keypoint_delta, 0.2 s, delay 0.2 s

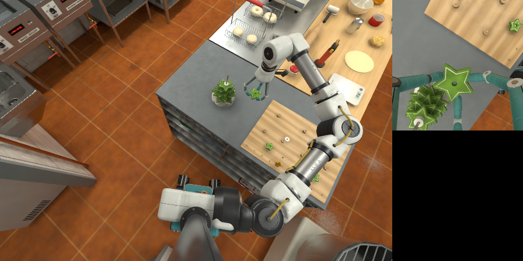R 300 794 507, 2 100 -2, -58 0 -82, 45, tips 0 -33 199, 23 13 198, -23 14 198. Base. Camera 1022, -1 93 36, 100 1 0

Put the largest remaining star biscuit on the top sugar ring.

R423465569496500483504500516t500514497i498491498m504490498 B500500500
